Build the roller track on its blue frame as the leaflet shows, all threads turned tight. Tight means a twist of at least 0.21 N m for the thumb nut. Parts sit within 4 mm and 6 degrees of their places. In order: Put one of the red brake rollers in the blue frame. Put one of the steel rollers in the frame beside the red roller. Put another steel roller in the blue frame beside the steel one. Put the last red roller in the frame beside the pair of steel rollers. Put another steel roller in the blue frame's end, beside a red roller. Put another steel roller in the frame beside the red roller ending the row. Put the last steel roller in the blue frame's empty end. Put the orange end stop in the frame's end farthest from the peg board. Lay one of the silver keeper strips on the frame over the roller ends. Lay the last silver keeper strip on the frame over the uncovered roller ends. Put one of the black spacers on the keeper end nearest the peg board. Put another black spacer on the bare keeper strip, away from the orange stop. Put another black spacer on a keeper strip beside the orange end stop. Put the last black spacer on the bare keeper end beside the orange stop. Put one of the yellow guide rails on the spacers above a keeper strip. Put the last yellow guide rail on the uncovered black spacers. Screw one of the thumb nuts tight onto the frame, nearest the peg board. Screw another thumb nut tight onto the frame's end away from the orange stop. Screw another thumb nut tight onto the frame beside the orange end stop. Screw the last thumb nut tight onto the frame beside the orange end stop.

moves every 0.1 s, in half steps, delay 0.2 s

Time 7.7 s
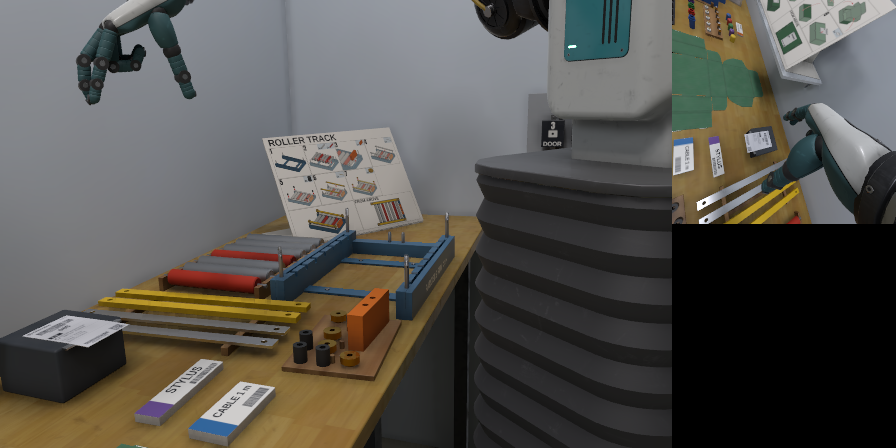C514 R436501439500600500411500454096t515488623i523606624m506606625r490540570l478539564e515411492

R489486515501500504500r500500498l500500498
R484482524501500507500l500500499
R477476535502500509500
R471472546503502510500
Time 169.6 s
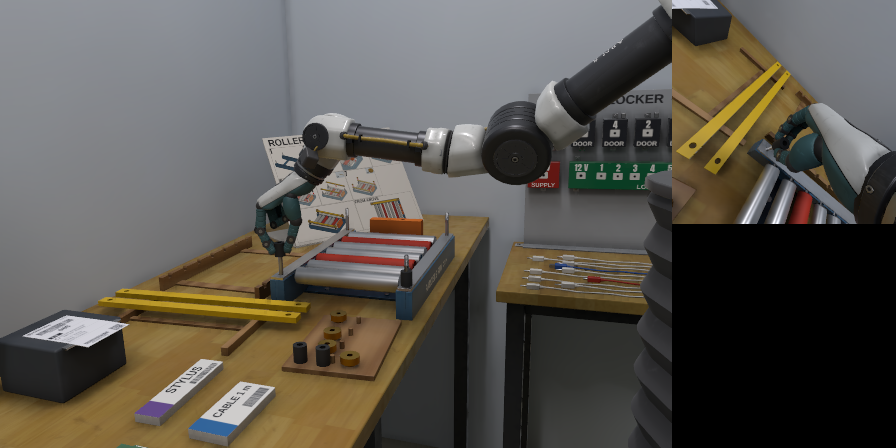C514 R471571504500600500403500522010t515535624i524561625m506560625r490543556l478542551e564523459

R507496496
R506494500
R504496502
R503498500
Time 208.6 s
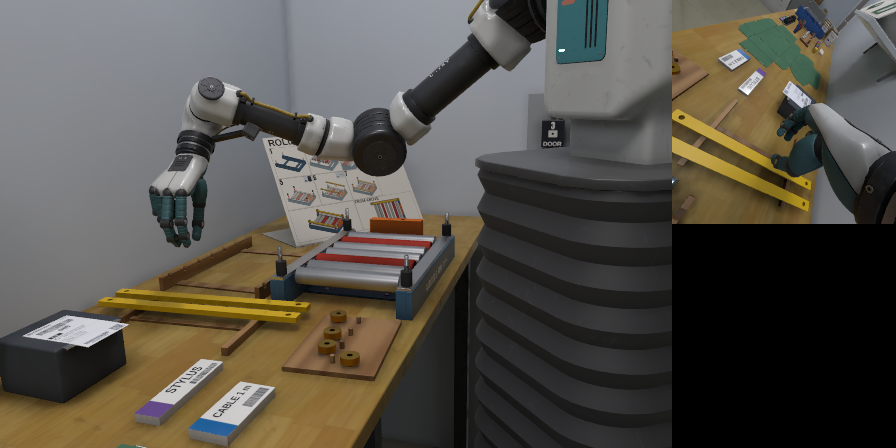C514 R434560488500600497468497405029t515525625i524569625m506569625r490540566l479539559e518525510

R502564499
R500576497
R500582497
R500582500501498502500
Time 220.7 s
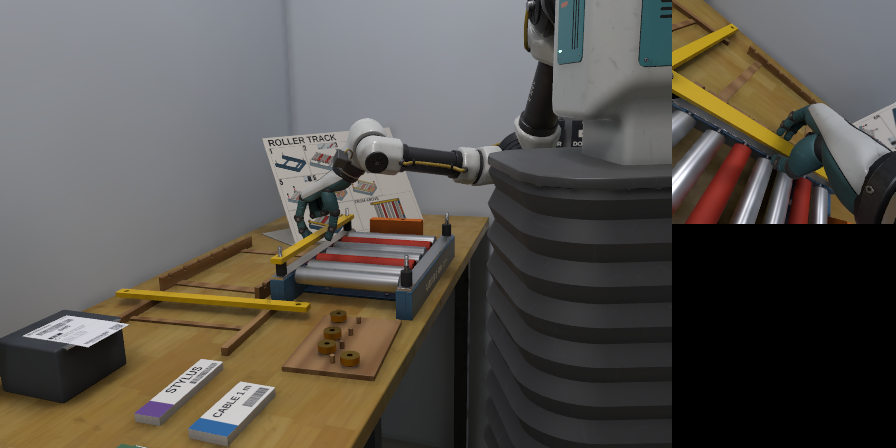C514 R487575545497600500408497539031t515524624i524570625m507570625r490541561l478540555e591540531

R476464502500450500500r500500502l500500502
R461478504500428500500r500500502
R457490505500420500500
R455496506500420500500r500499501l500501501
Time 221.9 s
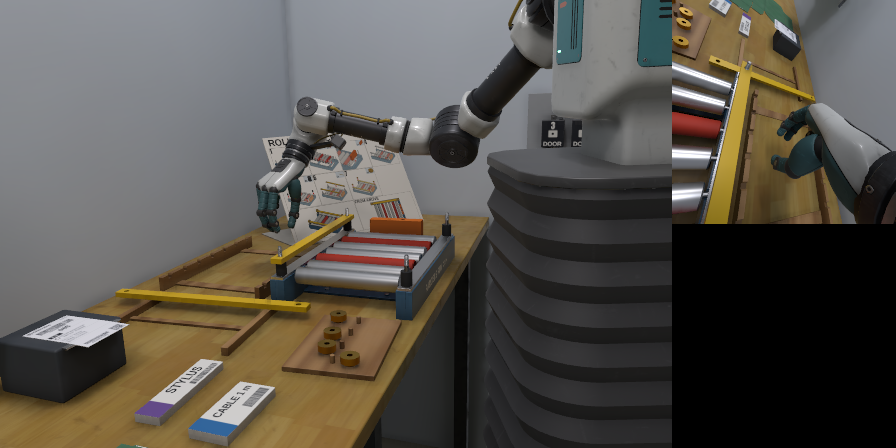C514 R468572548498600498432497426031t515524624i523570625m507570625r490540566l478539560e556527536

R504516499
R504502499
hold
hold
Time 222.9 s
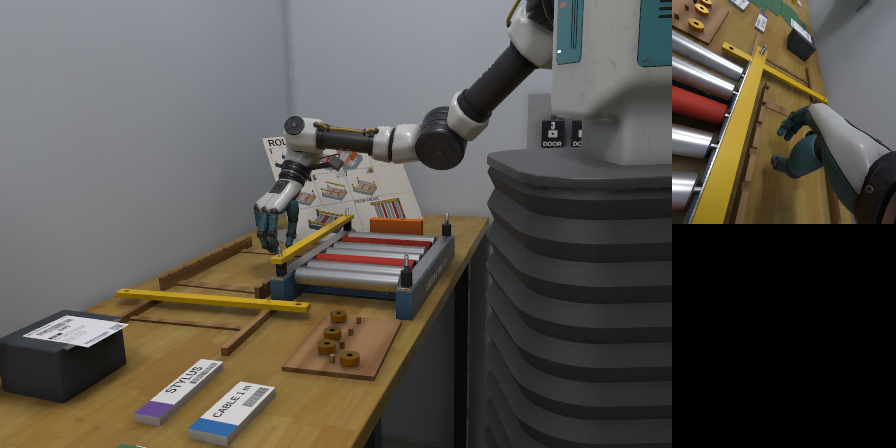C514 R467581548498600498438497421031t515524624i523570625m507570625r490540566l478539560e550527532

hold
hold
B500500503
B500500513
B500500530
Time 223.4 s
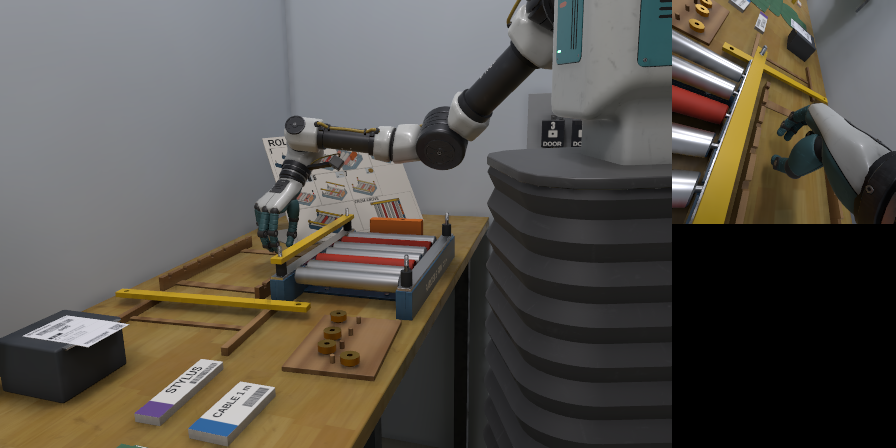C514 R467581548498600498439497421031t515524624i523570625m507570625r490540566l478539560e551527533

R500496497 B500501547
B500501560
B500501567
B501501570
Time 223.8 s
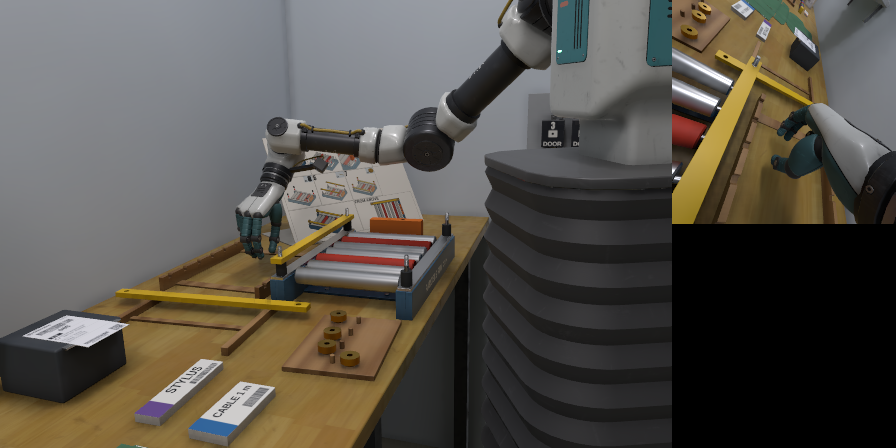C514 R457581535498600497446497416031t515524624i523570625m507570625r490540566l478539560e543527529

B501501565
B500500557
B500500543
B500500526
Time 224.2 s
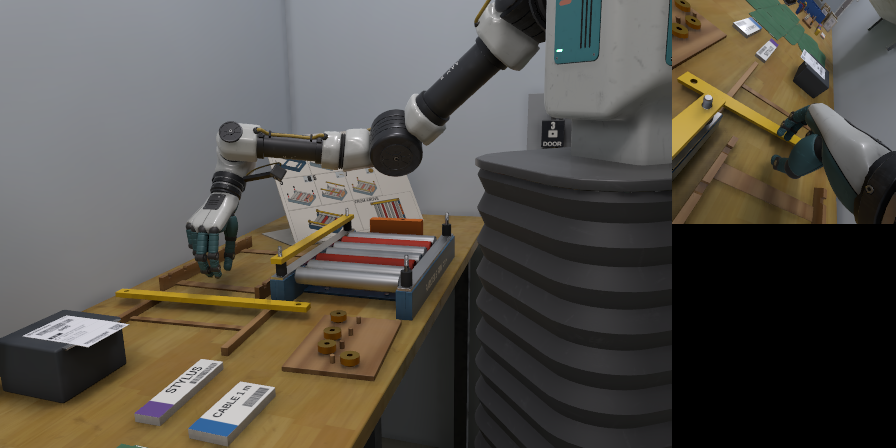C514 R440581507499600497464497407031t515524624i523570625m507570625r490540566l478539560e526527518

hold
hold
hold
hold
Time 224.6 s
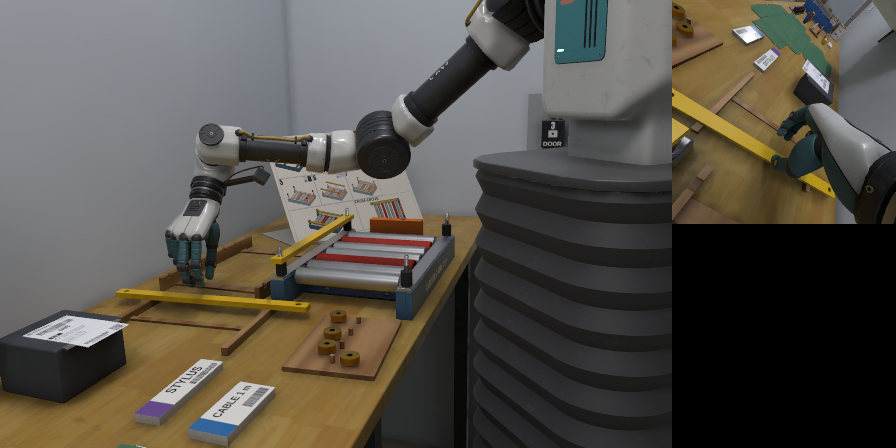C514 R436581497499600497470497405031t515524624i523570625m507570625r490540566l478539560e520527512

hold
R504508502
R508522506500502500500
R508538506
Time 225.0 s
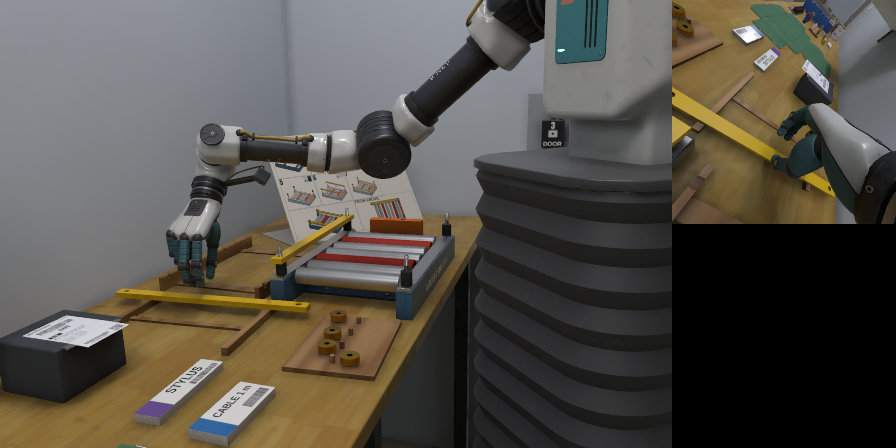C514 R436581498499600497470497405031t515524624i523570625m507570625r490540566l478539560e520527512

R507544505
R503536500
R504522499
hold
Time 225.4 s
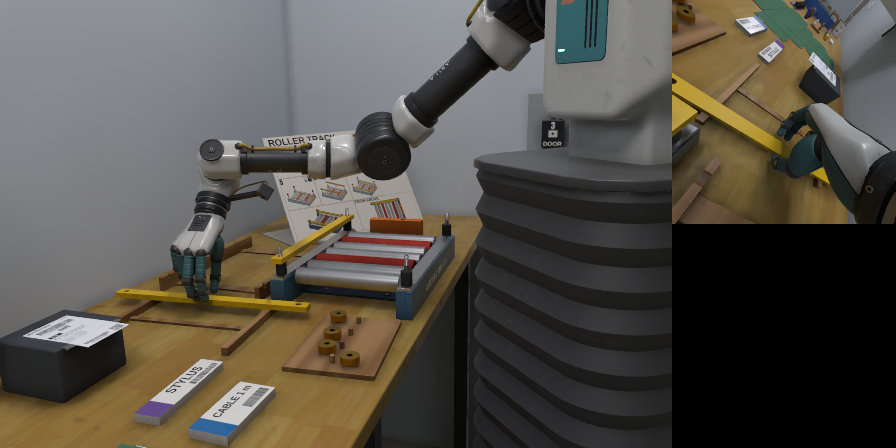C514 R437590499499600497469497405031t515524624i523570625m507570625r490540566l478539560e519527510

R503498500
hold
hold
hold
R503496497t500512500i500489500m500489500
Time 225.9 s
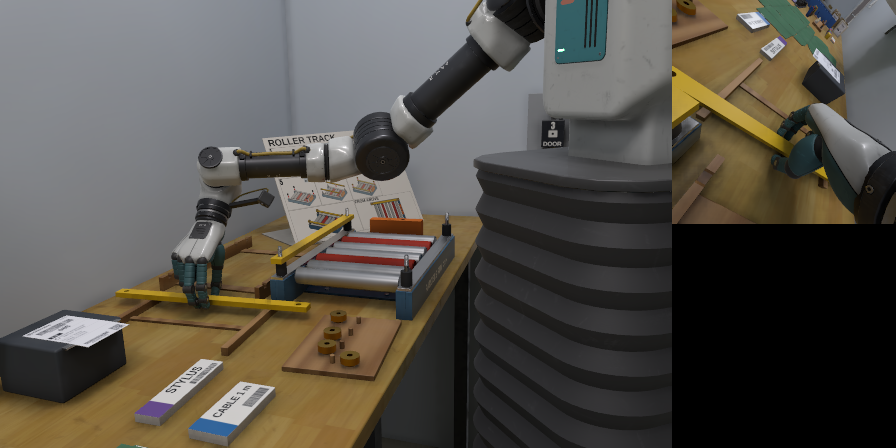C514 R437592499499600497469497405031t515524624i523570625m507570625r490540566l478539560e518527509

Rt501507499i500496499m500496499l501500499
Rt500503500i500496500m500496500l501500500
Rt501504499i500497499m499497499
Rt501516496i499490498m499490497r500500498l500500498
Rt503527490i498485495m499486494r500500497
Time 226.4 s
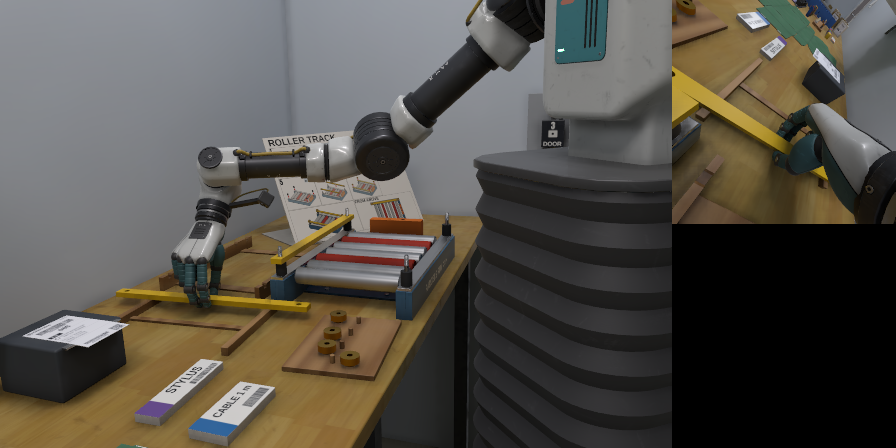C514 R437592499499600497469497405021t515529624i524565625m507565625r490540566l479539559e518527509

Rt503531487i498485494m499485493l501500497
R503494500i498485494r500500497l501501497
R503488500i498485495r500500497
R502478499l500500498
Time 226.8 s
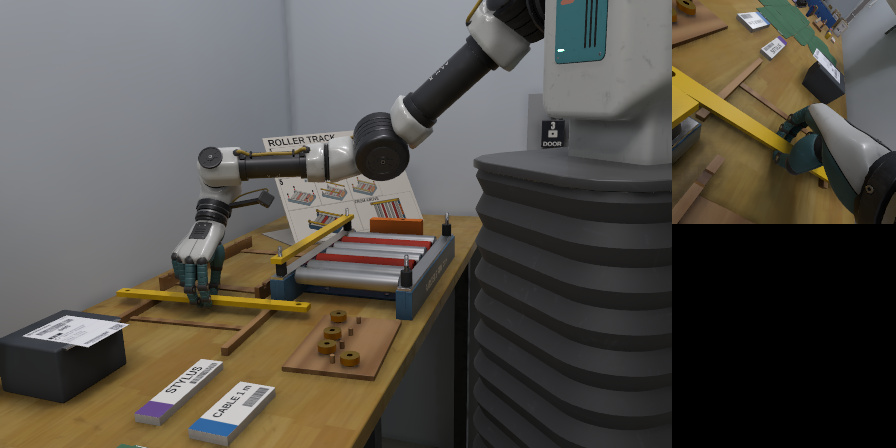C514 R437592499499600497469497405016t515531624i524562625m506562625r490540563l479539557e518527509

R503472497r500500497l500500498
R504470499
R504474499i497484494r500501497l500501498
hold
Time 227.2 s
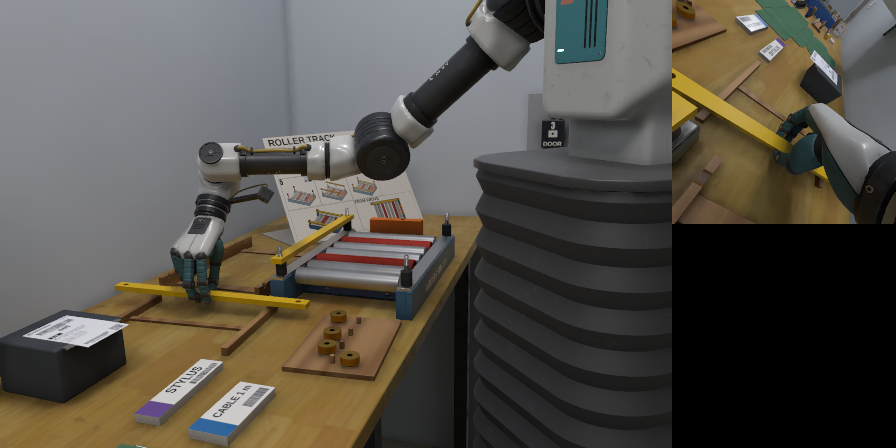C514 R437589499499600497469497405016t515531624i524562625m505562625r490540560l479540554e519527510

hold
Rt503529488r500501499l500501499
hold
R503492497
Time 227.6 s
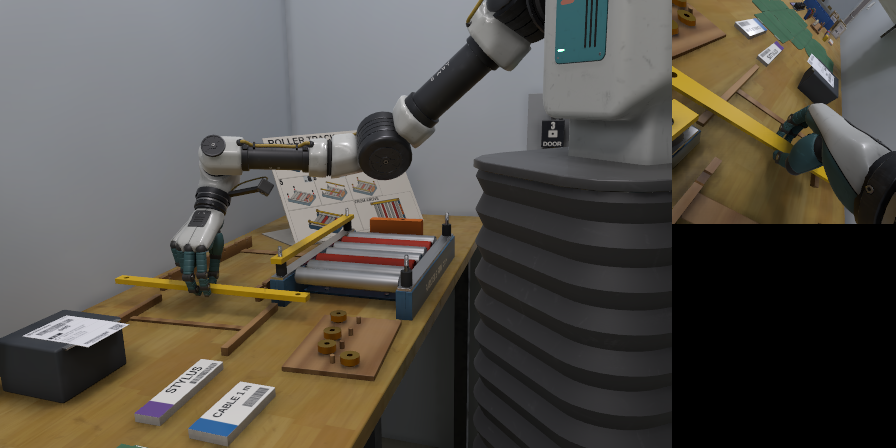C514 R437587499499600497469497405016t515531624i523562625m505562625r490541557l478541552e520527512

R503478497r499501499
R503462500
R503444500
R504430499
R503422497
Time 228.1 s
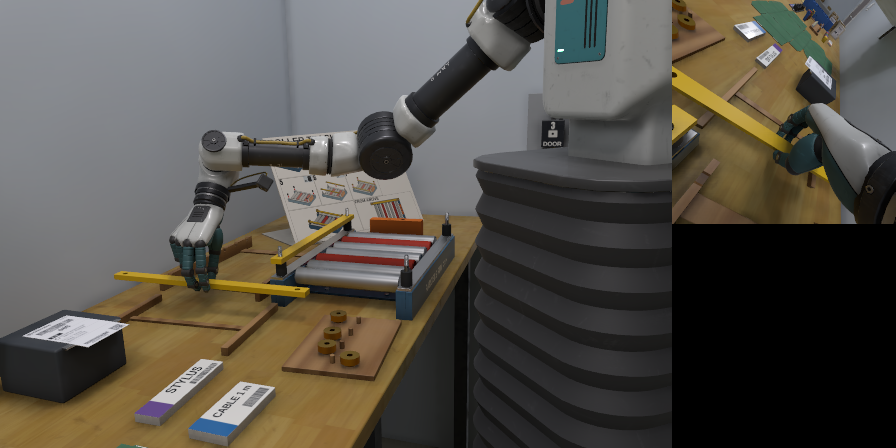C514 R437583499499600497469497405016t515531624i523562625m505562625r490542556l478542551e521527513

R503422497
R502434499
R503452497
R502472499
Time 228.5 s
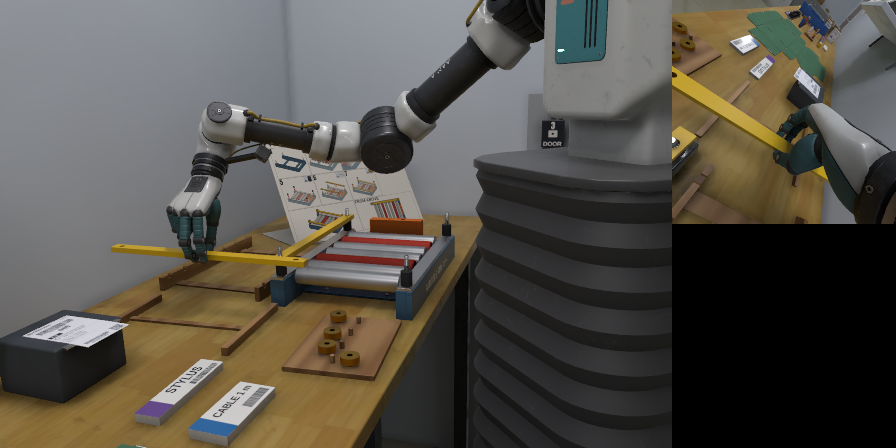C514 R437569499499600497469497405016t515531624i523562625m505562625r490542556l478542551e522525518

hold
hold
hold
hold
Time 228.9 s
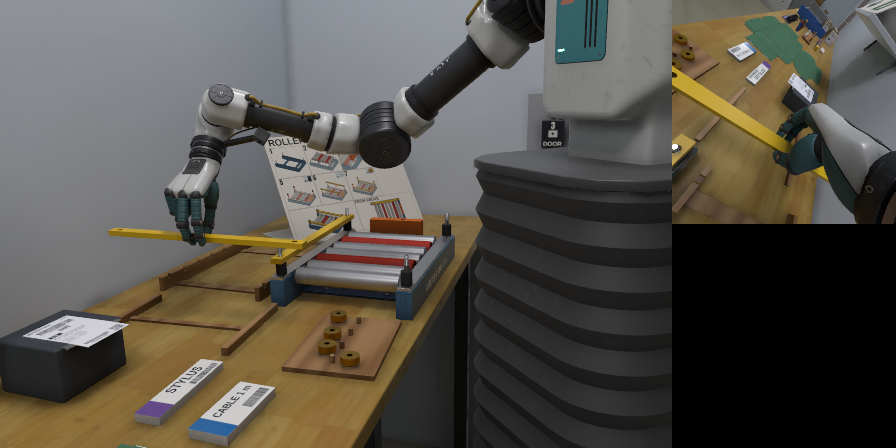C514 R437563499499600497469497405016t515531624i523562625m505562625r490542556l478542551e521523520

hold
R505496496
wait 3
B499502498
B498507493
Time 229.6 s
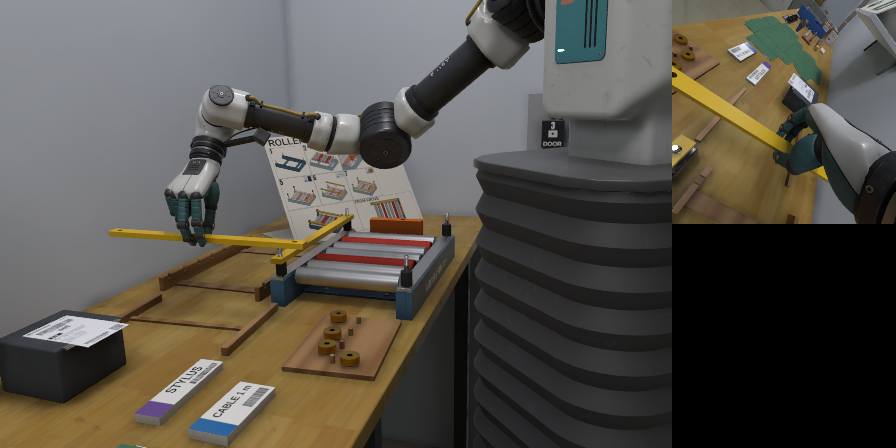C514 R437563499499600497469497405016t515531624i523562625m505562625r490542556l478542551e521523520

B496515485
Rt502529488i497483494m500486494r500501499 B493524476
B491532468
B489540460
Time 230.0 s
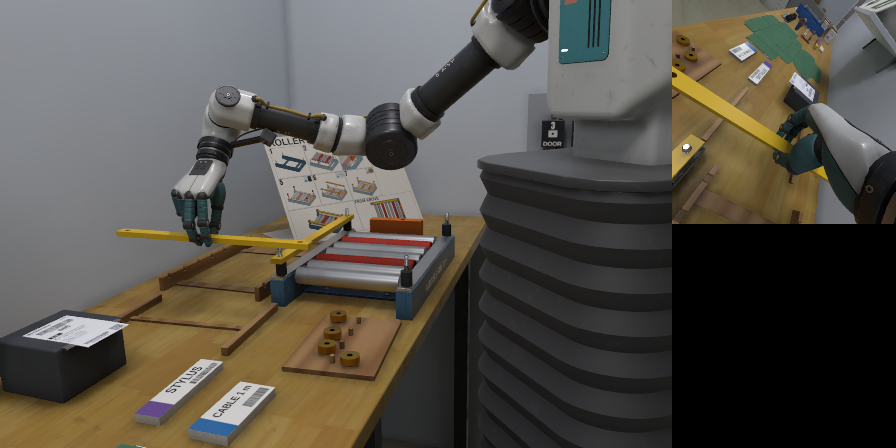C514 R441564500499600497466497406016t515531624i523562625m505562625r490542556l478542551e525523519

B488546453
B487552447
B486555444
B486559440
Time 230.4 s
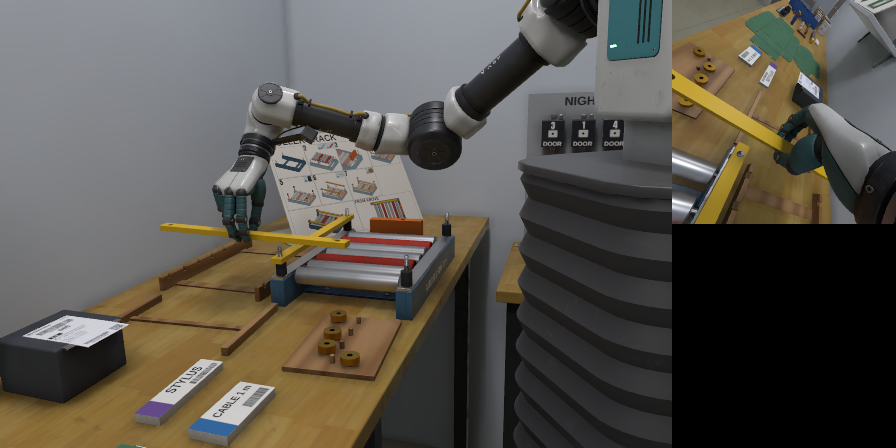C514 R463563502498600497453497412016t514532624i522562625m506563625r490543556l478542551e549523509

B485562437
B485563436
B484564435
B485563436
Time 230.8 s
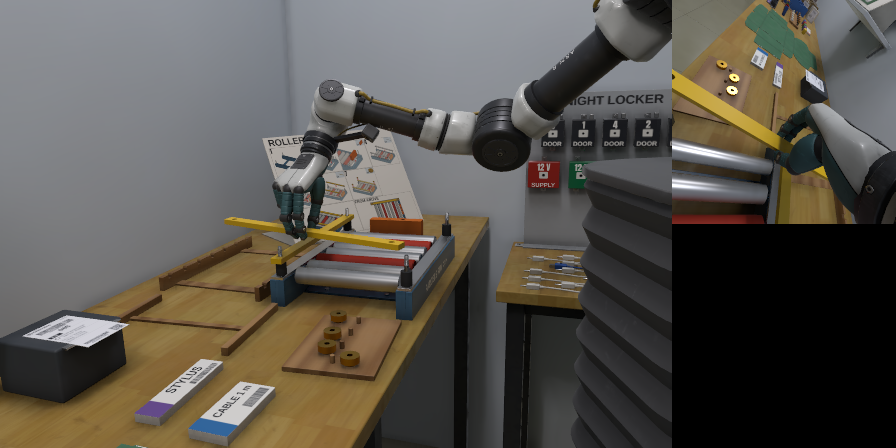C514 R490563501498600498438497422016t514531624i522562625m506563625r490543556l478542551e576523492

B485561438
B486558441
B487554445
B488548451
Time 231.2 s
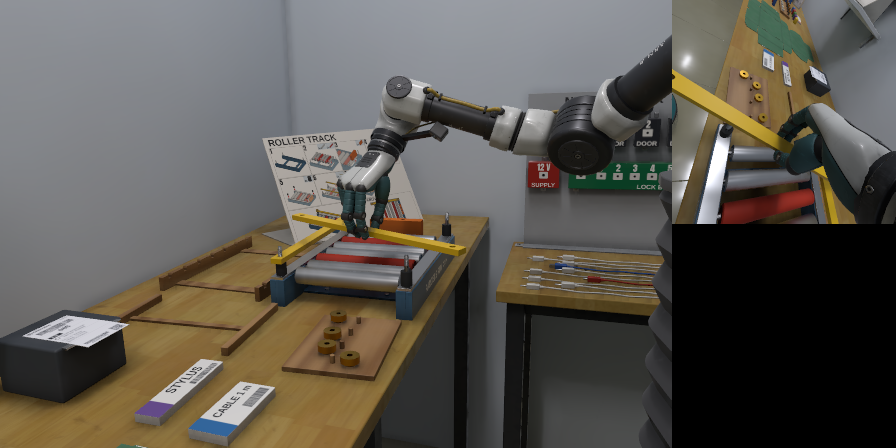C514 R517563496497600498425497434016t514531624i522562625m506563625r490543556l478542551e599523471

B488543456
B490535464
B492528471
B495519480
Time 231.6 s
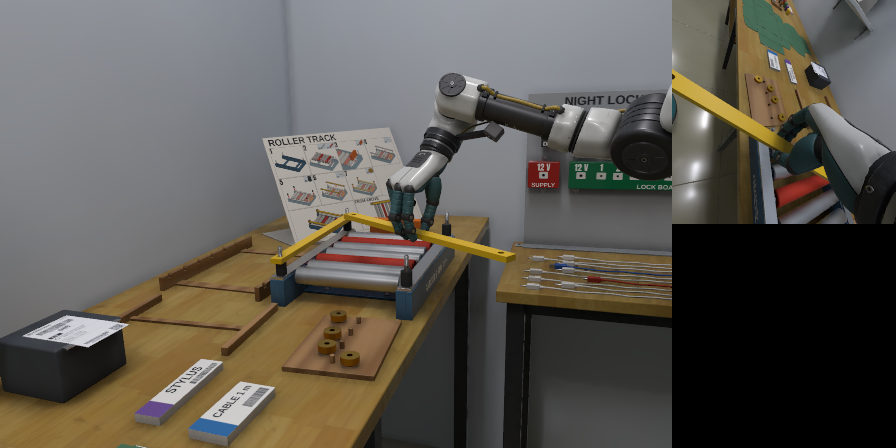C514 R535563488497600498417497444016t514531624i522562625m506563625r490543556l478542551e614523454

B497511488
hold
hold
hold
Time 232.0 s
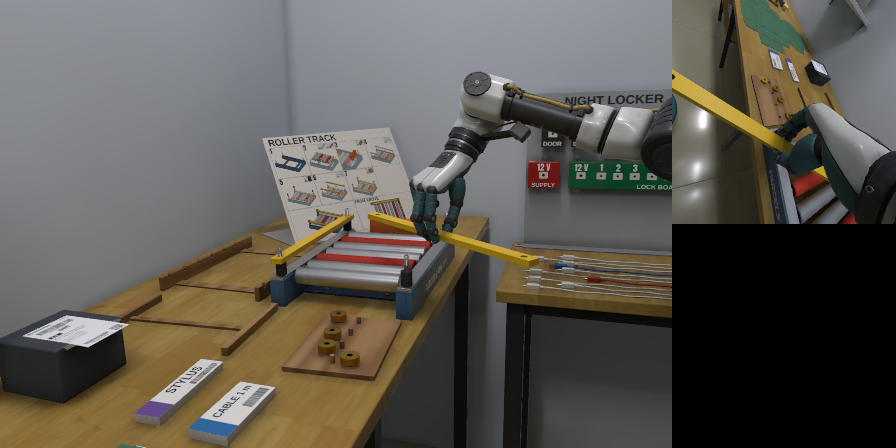C514 R540563486497600499415497448016t514532624i522562625m506563625r490543556l478542551e617523448

hold
R501494492502500499500
hold
hold
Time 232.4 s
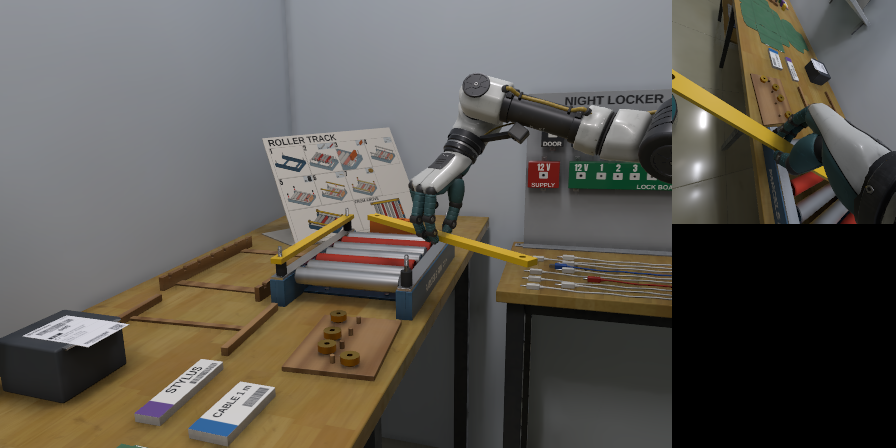C514 R540563487498600499415497448016t514532624i522562625m506563625r490543556l478542551e617523448

hold
hold
R502496514500512500500
R503496531500526500500
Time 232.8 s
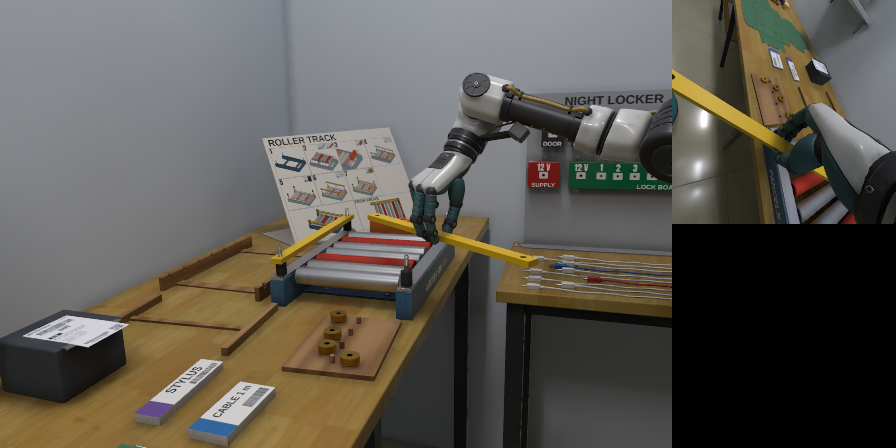C514 R540563486498600499415498448016t514532624i522562625m506563625r490543556l478542551e617523448

R505494549500540500500
R504496560500548500500
R506496569500552500500
R503494568501552502500
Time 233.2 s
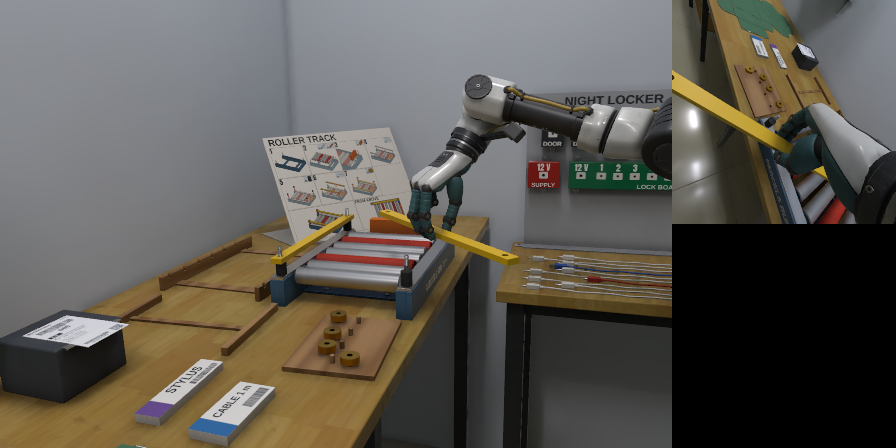C514 R540563494498600499406498466016t514532624i522562625m506563625r490543556l478542551e618522449

R503494566501552502500
R503494568500554500500
R504496567502552499500
R502496564503550500500
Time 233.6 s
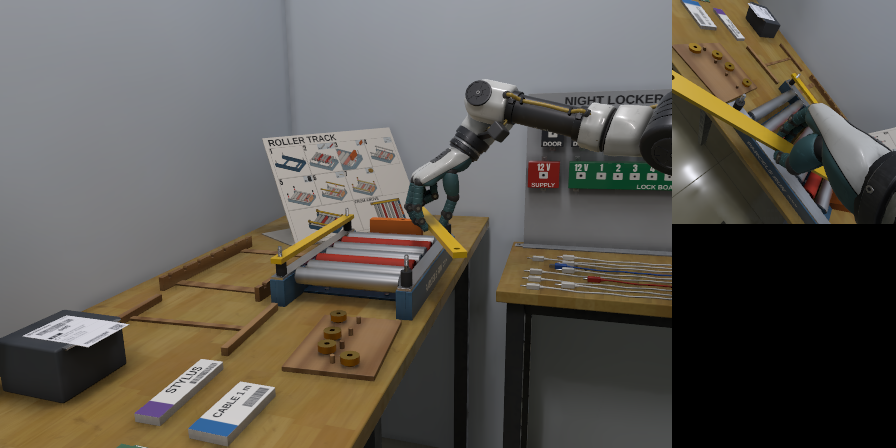C514 R541563510497600499400497507016t514532624i522562625m506563625r490543556l478542551e618520450

R502506548503540500500
R502514530500526500500
R502512512500514500500
R501502502
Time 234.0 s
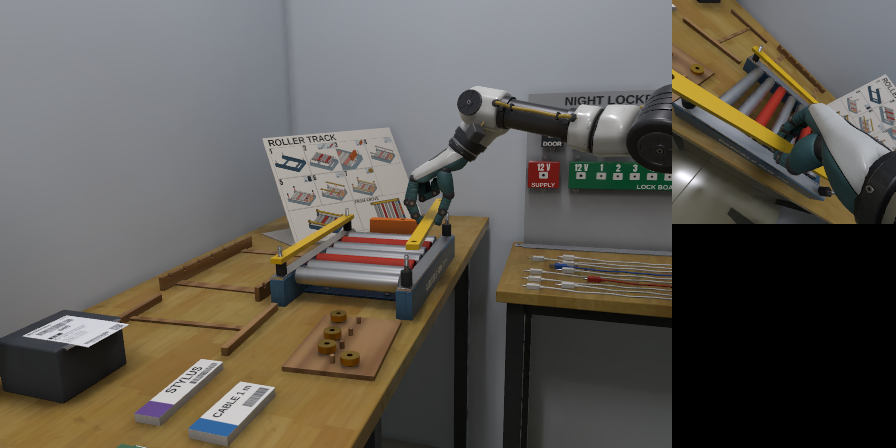C514 R541565521497600500406498533016t514532624i522562625m506563625r490543556l478542551e614520450

hold
hold
R503498497
R506500500500502500500t503528489i499482493
R504504499
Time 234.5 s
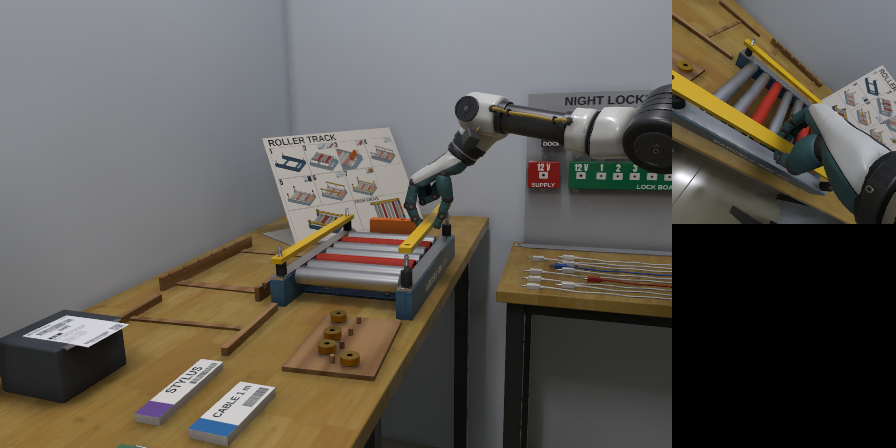C514 R541566522497600500407497537016t514532624i522562625m506563625r490543556l478542551e612520450

R503506497
R502510496
R502508496
R500502497
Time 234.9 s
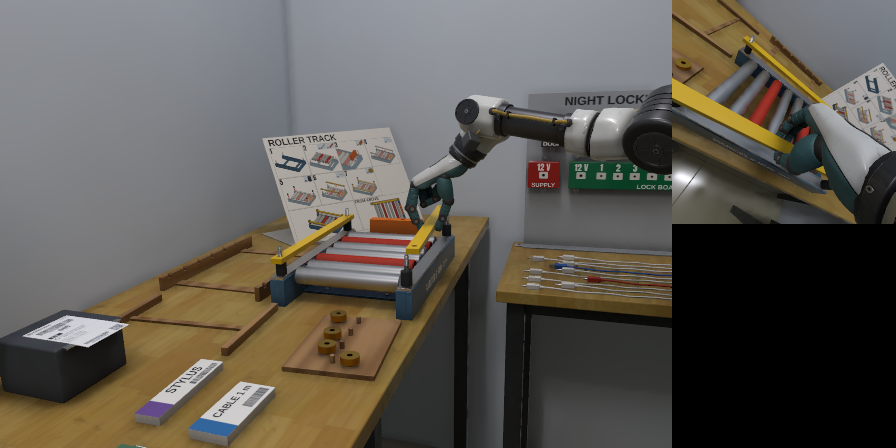C514 R542568522497600500407498538016t513531624i524561625m506563625r490543556l478542551e612520449

hold
hold
hold
hold
